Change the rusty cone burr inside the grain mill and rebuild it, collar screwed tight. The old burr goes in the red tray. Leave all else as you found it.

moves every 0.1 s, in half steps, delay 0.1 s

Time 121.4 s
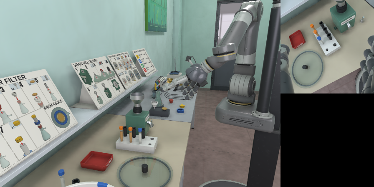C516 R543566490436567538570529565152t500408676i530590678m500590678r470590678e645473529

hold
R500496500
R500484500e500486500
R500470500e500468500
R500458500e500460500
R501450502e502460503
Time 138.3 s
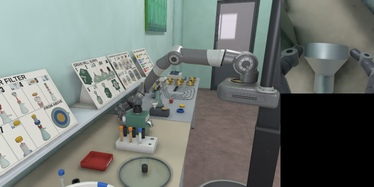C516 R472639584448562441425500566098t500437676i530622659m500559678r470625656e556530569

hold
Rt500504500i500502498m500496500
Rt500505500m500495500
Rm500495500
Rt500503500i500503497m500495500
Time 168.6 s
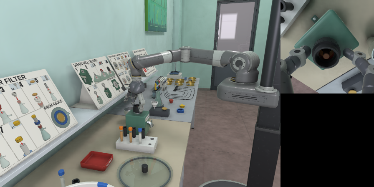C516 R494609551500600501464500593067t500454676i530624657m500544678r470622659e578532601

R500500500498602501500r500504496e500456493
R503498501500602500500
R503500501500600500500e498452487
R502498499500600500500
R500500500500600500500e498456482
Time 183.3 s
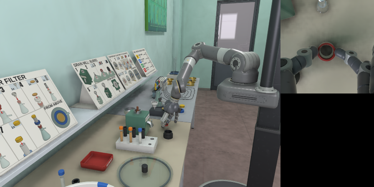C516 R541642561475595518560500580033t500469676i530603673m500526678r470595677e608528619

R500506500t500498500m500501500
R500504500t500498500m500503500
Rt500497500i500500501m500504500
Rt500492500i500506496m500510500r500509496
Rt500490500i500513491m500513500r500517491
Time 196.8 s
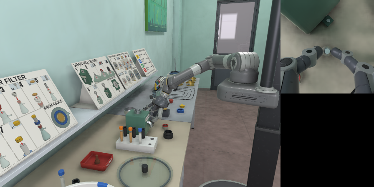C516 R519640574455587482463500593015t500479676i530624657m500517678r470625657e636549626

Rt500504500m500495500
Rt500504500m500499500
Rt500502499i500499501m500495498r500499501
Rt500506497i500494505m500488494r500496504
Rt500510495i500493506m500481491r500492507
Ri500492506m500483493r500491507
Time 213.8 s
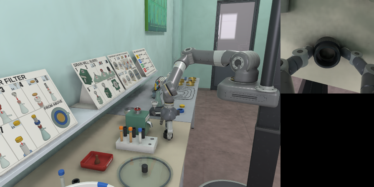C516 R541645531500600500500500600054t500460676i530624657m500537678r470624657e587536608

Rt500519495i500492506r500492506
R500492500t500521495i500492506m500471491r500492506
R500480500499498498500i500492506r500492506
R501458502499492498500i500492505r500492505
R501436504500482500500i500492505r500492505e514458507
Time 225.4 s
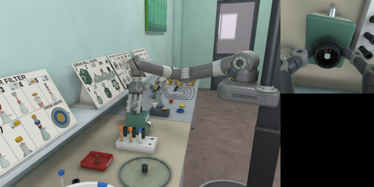C516 R494609550500600500481500402055t500460676i530624657m500538678r470624657e578567595

R500500500500508500500t500507499i500497503m500488498r500497503
R500500500500546500500t500516496i500495505m500476493r500494505
R500500500500586500500t500522494i500492506m500468489r500493506e501466516
R500500500500600500500i500492506m500469490r500492506
R500498500500602500500t500523494i500492506m500468490r500492506e504458517
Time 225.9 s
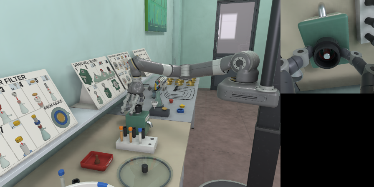C516 R494609550500600500440500420050t500461675i530618663m500535677r470618662e578562596

R500498500500604500500i500492505r500492506e503464512
R500498500498604501500i500492505r500492505
R500498500498602501500i500492505r500492505e504452514
R500498500500602500500i500492505r500492505e500458507
R500498500500604500500i500492505r500492505
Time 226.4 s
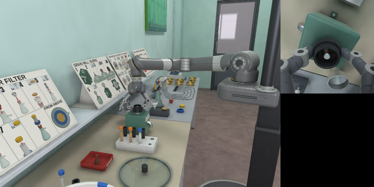C516 R494609550500600500400500499050t500461675i530607670m500535677r470607670e579550600

R500498500498604501500i500491504r500492504e502456506
R500498500498602501500
R500498500500602500500i500495502r500496502
R500498500500602500500r500497501e499454498
R498500501500602500500
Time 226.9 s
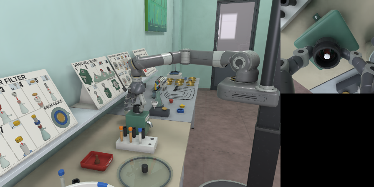C516 R494609550500600500454500589050t500461675i530595676m500535678r470597675e579536601

R498498501498604501500e499456496
R500498500500604500500
R500500500500602500500e499456491
R497500499500602500500
R498498501500602500500e497454485
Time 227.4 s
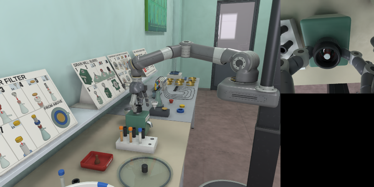C516 R494609550500600500551500586050t500462675i530595676m500536678r470595676e578523599

R500500500500602500500
R500500500500604500500e498454482
R500500500500604500500
R500500500500602500500e497456478
R500500500500602500500
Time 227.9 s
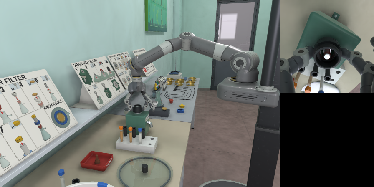C516 R494609550500600500600500502050t500462675i530595676m500536678r470595676e577510594

R500500500500602500500
R500500500500602500500e496460472
R500500500500602500500
R500500500500602500500
R500500500500602500500e496464464
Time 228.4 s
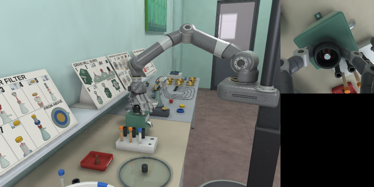C516 R494610550500600500556500417050t500462675i530595676m500536678r470595676e576498586

R500500500500602500500
R500500500500604500500
R500500500500604500500t500517496m500475493e492472462
R500500500500602500500t500506499m500491499
R499500498500594500500t500499500m500501500
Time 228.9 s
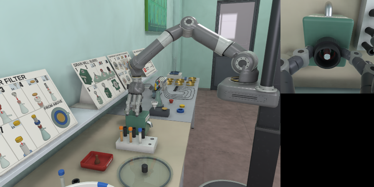C516 R494610550500600500459500409050t500462676i530595676m500536678r470595676e574488575

R499500498500558500500t500498500m500502500
R500500500500510500500t500497500m500503500
R500500500500456500500t500497500m500504500
R502500499500414500500t500494500i500514493m500506500r500514493
R500500500500398500500i500517491r500517491e505532544
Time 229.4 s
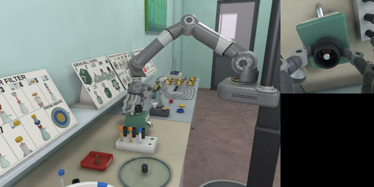C516 R494609550500600500449500414059t500457676i530595676m500540678r470595676e574486571

R501500502500396500500t500497500i500517490r500517490
R501500502500398500500i500516489r500516489
R500500500500398500500i500513490r500513490e504536538
R500500500500398500500i500509492r500509493
R501502502500398500500i500505496
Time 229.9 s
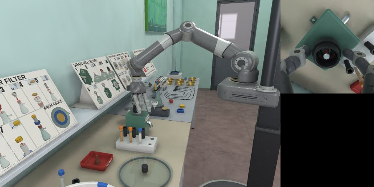C516 R494609550501600500546499411066t500454676i530621660m500544678r470621660e575495582

R500500500501398502500r500502498e506542534
R500500500501398502500i500501499
R501500502500398500500r500501499
R500500500500398500500i500500499r500504496e505548530
R500502500500398500500i500505496r500504496
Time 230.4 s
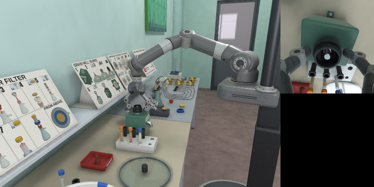C516 R494609550500600500600500491066t500454676i530621660m500544678r470622660e577506591

R500502500500398500500i500505496
R500500500500398500500e504548521
R500500500500398500500i500502498r500503497
R500502500500398500500r500503497e504550517
R500500500500398500500
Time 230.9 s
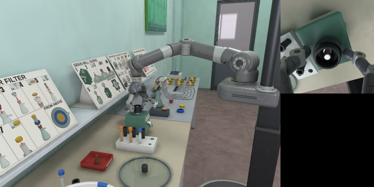C516 R494609550500600500560500580066t500454676i530624657m500544678r470621660e578519598

R500500500500398500500e503552512
R500500500500398500500r500503497
R500502500500398500500e502546506
R500500500500398500500
R502500499500398500500r500503497
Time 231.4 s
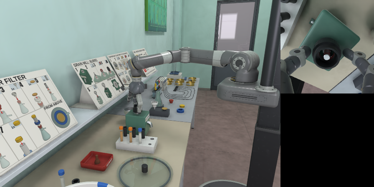C516 R494610550500600500465500594066t500454676i530625657m500544678r470620661e578533601

R500500500500398500500e504554502
R500500500500398500500r500503497
R500502500500398500500r500503497e499550496
R500500500500398500500r500506494
R500502500500398500500e499546491
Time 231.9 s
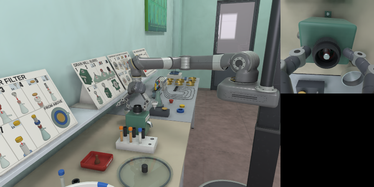C516 R494610550500600499402500520066t500454676i530625657m500544678r470618663e579547601

R500500500500398500500e497548488
R502500499502398499500
R501500497503396501500e497542485
R501500497501396502500t500504500m500496500
R500502500500398500500t500505500m500495500e498544482
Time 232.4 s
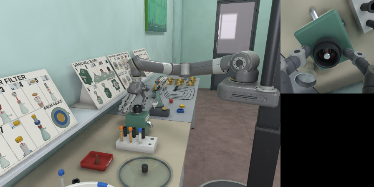C516 R494609550500600499431500427066t500454676i530625657m500544678r470619662e578559598

R500502500502406499500t500505500m500495500
R500502500502444499500t500505500m500495500e498526487
R500500500501482502500t500505500m500495500
R500500500t500505500m500499500
Ri500499501m500494499
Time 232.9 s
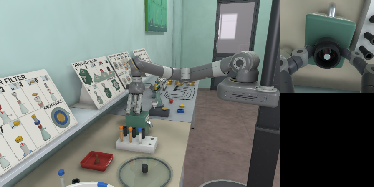C516 R494610550500600499480499402055t500460676i530625657m500538678r470619662e578568594

R500500500502508499500t500511497i500495505m500481495r500502498
R500500500502546499500t500519495i500493506m500469491r500499501
R500498500500588500500t500521494i500492506m500467489r500495504e501464516
R500498500498606501500t500523494i500491507m500467490r500494504
R500498500498608501500i500494504r500494504e502454518
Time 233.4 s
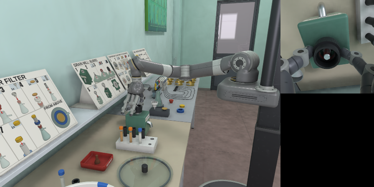C516 R494610550500600500439500421051t500461676i530614666m500535677r470615665e578563596

R500498500500606500500i500497502r500494504e502458513
R500498500499606498500r500492505
R500498500497606499500e503456512
R500498500498606501500
R500498500500606500500i500502498r500496502e499452506
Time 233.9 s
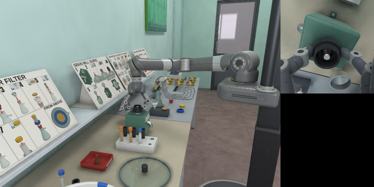C516 R494610550500600500401500513051t500461676i530606672m500535678r470604672e579550600

R500498500500606500500e501456504
R500498500500606500500r500496502
R500498500500606500500e501454502
R500498500498606501500m500468489r500496502
R500498500498606501500e502456499
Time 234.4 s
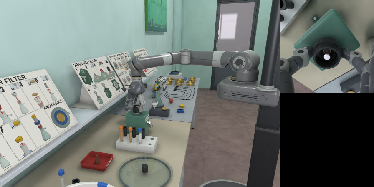C516 R494610550500600500461500592051t500461676i530602674m500536678r470600674e579537601

R500498500500606500500
R497498499499606498500e499450491
R497498499500606500500
R500498500500606500500e500452488
R500498500500606500500
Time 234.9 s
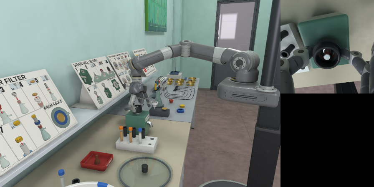C516 R494610550500600500560500580051t500462676i530602674m500536678r470597676e578522599

R498498501500606500500e499454484
R500498500500606500500
R500498500500606500500
R500500500500606500500e495456474
R500498500500606500500
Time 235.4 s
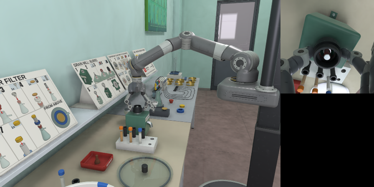C516 R494610550500600500599500488051t500462676i530602674m500536678r470597676e577509593

R500498500500606500500
R500500500500604500500e494460468
R500500500500606500500
R500498500500602500500
R500498500500578500500e495476474
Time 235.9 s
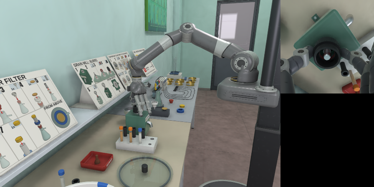C516 R494610550500600500540500408051t500462676i530602674m500536678r470597676e576497584

R500498500500554500500
R500498500500544500500
R500500500500544500500
R500498500500546500500
R500498500500544500500
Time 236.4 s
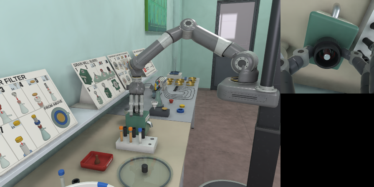C516 R494610550500600500490500401051t500462676i530602674m500536678r470597676e575491578

R502500499500532500500
R503498498499522498500
R503498498499518498500
R502500499501496502500
R502498499501490502500
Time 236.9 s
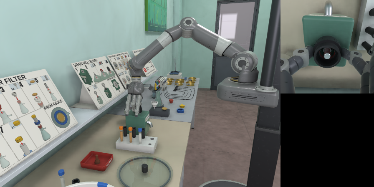C516 R493610550500600499469500405050t500462676i530602674m500535678r470597676e574489575

hold
hold
hold
R502500499t500514496i500504498m500478494r500499500
Rt500503499i500501499m500495499r500499500
Rt500499500i500499500m500501500r500501500
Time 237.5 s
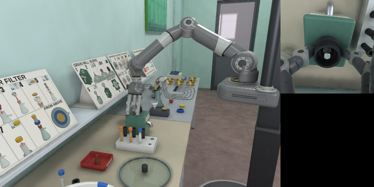C516 R493610550499600500473499404051t500461676i530603673m500536678r470596676e574489576

Ri500499501r500501500
R503488501t500499500m500501500
R502474499t500498500m500502500
R500468500t500490500i500509494m500510500r500511494
R501472502501494497500t500480500i500515489m500518500r500519488
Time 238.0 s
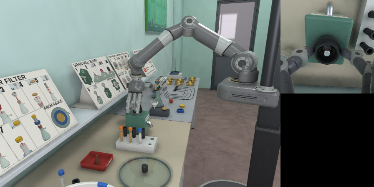C516 R494606550499600500473500404057t500458676i530603674m500539678r470598675e575487575

R502476506501456490500t500475500i500513491m500524500r500519487
R505482511498418482500t500482500i500512491r500515488e490552540
R505490523500404478500i500509492r500510492e483566540
R503496534506400480500i500506494e479552516
R501500535511400481500i500505496r500504497e478538500
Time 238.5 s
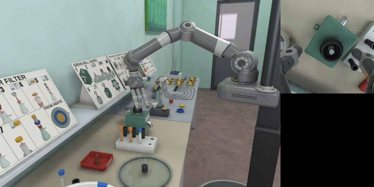C516 R495601554511599504533500406106t500434676i530620661m500564678r470622659e574495581

R498506540515400483500i500503497e483532499
R494514549519400485500e490530507
R493518555521400488500i500505496e502526521
R492524558523400495500i500503497e517522537
R492530560523402499500e531522551
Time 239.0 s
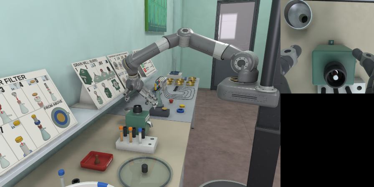C516 R493604568508595531597500475107t500433676i530620661m500564678r470625657e572504584

R490534564523402502500i500505496
R489536567520404506500i500505496
R489540567518410510500
R489538563515416512500i500504496
R490532547510434512500i500502498e577546569
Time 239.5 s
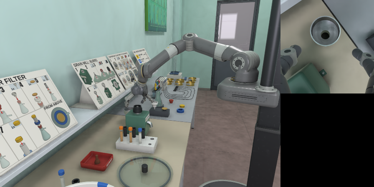C516 R489614586470587540579499561107t500433676i530623659m500564678r470625657e585512602

R495522532505456511500e562540550
R498512516502478506500e534522526
hold
hold
hold
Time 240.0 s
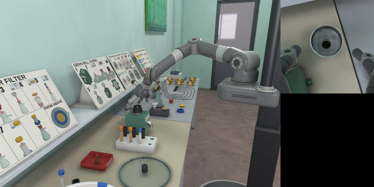C516 R487618592455583533559499581107t500433676i530624657m500564678r470625657e597519612

R501500502
hold
hold
R499500503
hold
hold
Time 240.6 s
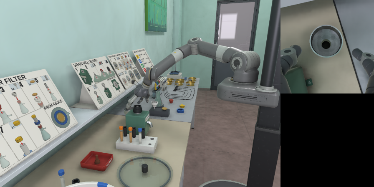C516 R487618592455583533559500581107t500433676i530624657m500564678r470625657e597519613

hold
R493514504
R485528510t500504500m500496500
R479538512t500505500m500495500
R477540513m500495500e487538499
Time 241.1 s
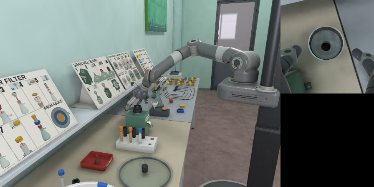C516 R485622594455583533559500581104t500435676i530624657m500563678r470625657e596522612

R482534512t500503500m500495500
R488522510499500503500t500502500m500495500
R492514505t500502500m500495500
R495510503t500503500m500495500
R496506501t500504500m500495500
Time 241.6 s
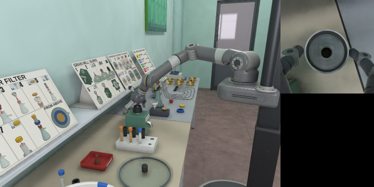C516 R481629596455583533559500581093t500439676i530624657m500555678r470625657e593529612

Rt500504500m500495500
Rt500504500m500499500
Rm500501500
Rt500499500m500499500
Rt500504500i500498502m500489499r500498502
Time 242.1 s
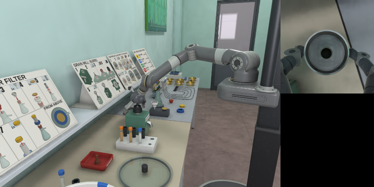C516 R481630596455583533559500581087t500443676i530624657m500553678r470625657e593529612

Rt500510500i500493506m500480498r500494505
Rt500515499m500476497r500492506
Ri500492506r500493506
R502498499t500518499i500492506m500477497r500492506
Ri500492506r500492506
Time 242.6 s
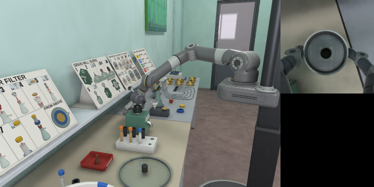C516 R481630596455583533559500581082t500443676i530616664m500549678r470617663e593530612

Ri500492505r500492506
Ri500492505m500476496r500492505
Rt500516499i500492505m500475496
R500496500i500492505r500498501
R500488500r500496502
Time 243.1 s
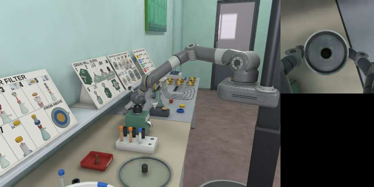C516 R481630596455583533559500581082t500444676i530604672m500549678r470605672e593529612

R501478494500498500500
R504472488
R506460480500498500500r500496502e504476499
R508442468500496500500e509462499
R511424462500496500500e508448495
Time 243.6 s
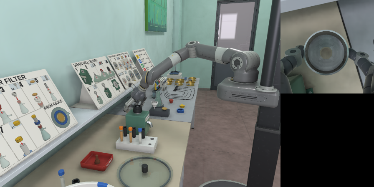C516 R482621593454583532558501582082t500444676i530600675m500549678r470600674e594525612

R512414461501496497500r500497501e508440490
R511410459501496497500e508438487
R510410460500494500500e513436487
R512412456500494500500r500497501e513438484
R514416452499494498500e512442482
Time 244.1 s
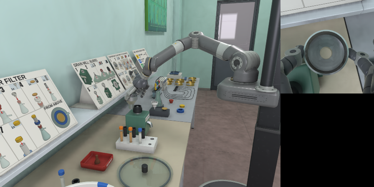C516 R485598582452583530554500584082t500444676i530599675m500549678r470597675e597508609

R517426446499494498500e508446480
R520438439e505450478
R523454432500496500500e499458477
R524470424500494500500e493466476
R524484427499494498500e488474474
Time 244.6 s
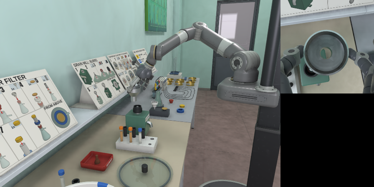C516 R490580565451583528549500587082t500444676i530599675m500549678r470594676e599494604

R522496435499496498500e485480477
R519504449500496500500e485488481
R513508465e487496487
R507510481
R502514492
